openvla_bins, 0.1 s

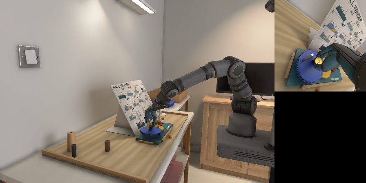R 69 164 913, -2 99 15, -59 -13 80, 19, tips 11 23 104, 20 53 105, 5 56 106. Base. Camera 391, 1 -99 -15

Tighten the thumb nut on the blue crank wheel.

128 128 128 128 131 128 11 128 128 128 128 128 128 128 128 128 128 128 128
